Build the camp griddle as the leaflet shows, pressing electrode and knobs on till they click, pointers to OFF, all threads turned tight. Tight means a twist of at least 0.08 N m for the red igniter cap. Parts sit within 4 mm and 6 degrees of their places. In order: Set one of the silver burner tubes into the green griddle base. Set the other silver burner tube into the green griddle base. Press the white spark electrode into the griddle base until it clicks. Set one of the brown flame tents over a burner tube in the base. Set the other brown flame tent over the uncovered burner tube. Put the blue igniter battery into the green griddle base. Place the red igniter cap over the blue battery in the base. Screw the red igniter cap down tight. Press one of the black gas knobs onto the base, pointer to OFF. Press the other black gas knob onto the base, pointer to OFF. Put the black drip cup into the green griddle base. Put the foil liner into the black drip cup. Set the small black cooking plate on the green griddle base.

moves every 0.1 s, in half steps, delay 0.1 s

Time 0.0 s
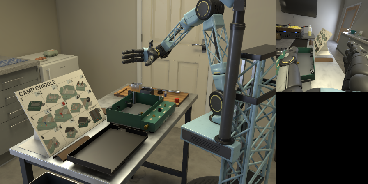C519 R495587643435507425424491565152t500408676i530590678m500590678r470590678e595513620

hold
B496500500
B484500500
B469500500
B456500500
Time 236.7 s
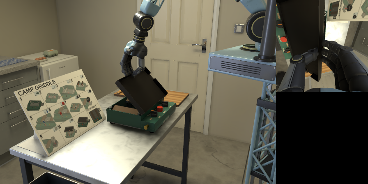C519 R488593592478597513415475546000t500484676i530507677m500507677r470506676e566429579

R472530515492500486500e465548563
R473532514494500485500t500534480i500483492m500484493r500485494e467550557
R477534512494500485500e466552553
R478532511493500488500e469550546
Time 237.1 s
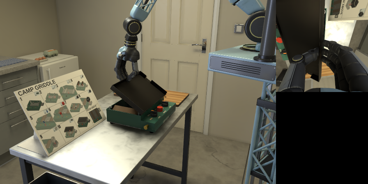C519 R481601596488599508413486547000t500485676i530507677m500507677r470507676e558440591

R482532509493500488500e471548541
R485530506493500488500e473546537
R488526507494500490500e475546532
R488530507496500489500e474546527
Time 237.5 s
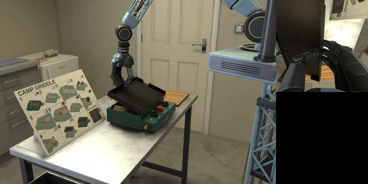C519 R476611598497600503412496547000t500485676i530506677m500507677r470507677e551451600

R489530504497500490500e476544522
R491530505496500493500e478540518
R493526504497500495500e482534513
R495522503497500495500e484530512
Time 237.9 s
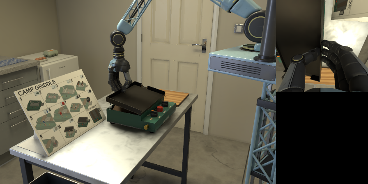C519 R474618599504600499412504547000t500486675i530507677m500507678r470507677e546461606

R494518501497500495500e486526508
R495516503500500496500i500482491m500483491r500483491e487522505
R497512502501500497500e490518503
R498506501499500498500e495512503
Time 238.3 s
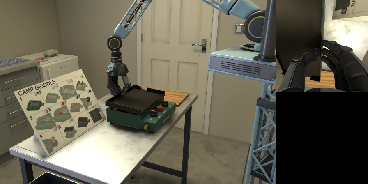C519 R473624600509600496412510547000t500487675i530507678m500507678r470508678e542468609

R500500500e497504499
Re499498498
hold
hold
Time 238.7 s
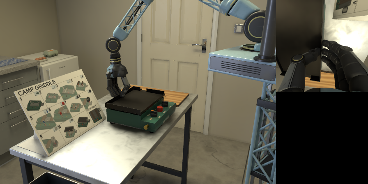C519 R472626600511599495412511547000t500487675i530507678m500507678r470508677e542470609

hold
R500496500
R500498500
R500498500
R501498502
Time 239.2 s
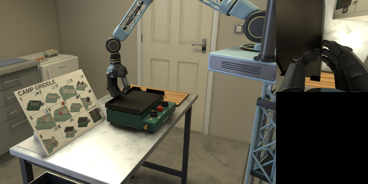C519 R472626600510599495412511547000t500487675i530507678m500507678r470508677e541470610

R501500502
hold
R500486500497500495500t500531483i500481490m500482491r500482491
hold
hold
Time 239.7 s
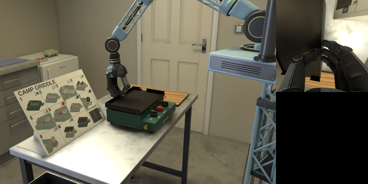C519 R472625600513599494413514547000t500487675i530507678m500507678r470507677e541471610

hold
hold
hold
R501498502502500503500
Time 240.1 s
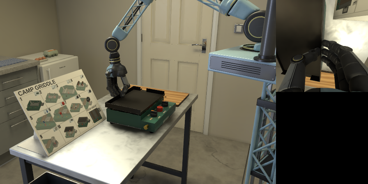C519 R472625600512599494413514547000t500487675i530507678m500507678r470507677e542471610

R501502502505500509500
R498502501
R500504500
hold
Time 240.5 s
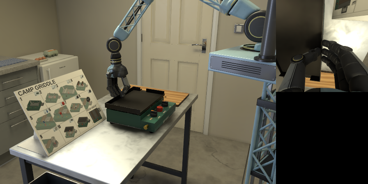C519 R472626600509600496412510547000t500487675i530507678m500507678r470507677e542470609

hold
R503516501504502507500t500524488i500485493m500486493r500486493
Rt500508497i500495498m500495498r500495498
Rt500499500i500501500m500501500r500500499
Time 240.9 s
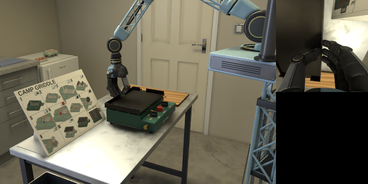C519 R472626600507600497412508547000t500487675i530508678m500508678r470508678e542469609

R500516500r500500499
R502514499t500499501r500501500
R502512499t500498501i500501500m500501500
R502510499t500496501i500503500m500503500r500502500
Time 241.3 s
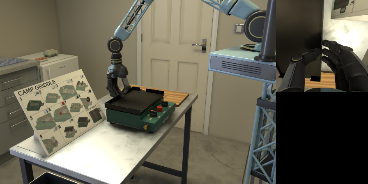C519 R472626600506600497412507548000t500486674i530509678m500509678r470510678e542469608

R503506501t500491501i500510499m500509499r500509500
R503502501t500488502i500510500m500509500r500510500
R503492501t500488502i500507500r500507500
R503476498502500503500t500490502
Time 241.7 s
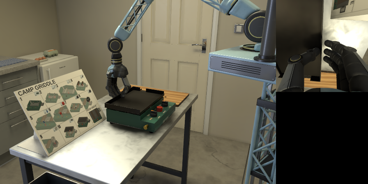C519 R472626600506600497412507548014t500479675i530517678m500517678r470518678e542468608

R508458498502500508500t500498500m500501500
R517442497505500520500t500503500e548430495
R526432496510502532500t500501500i500505500m500504500r500504501e566414493
R525442495509502530500t500496500i500508500m500508500r500508500e558424484
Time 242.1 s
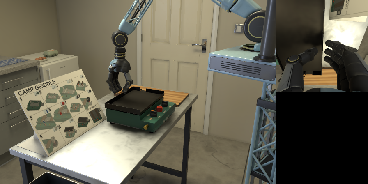C519 R474616600496600501412496548020t500475676i530519678m500519678r470519678e547459606

R519462493504500523500t500491500i500511500m500511500r500511500e537444473
R513474495504500519500t500489500i500512500m500512500r500512500e523452461
R514474496504500519500t500488500i500512500m500512500r500512500
R517472497505500520500t500488500i500512500m500512500r500512500
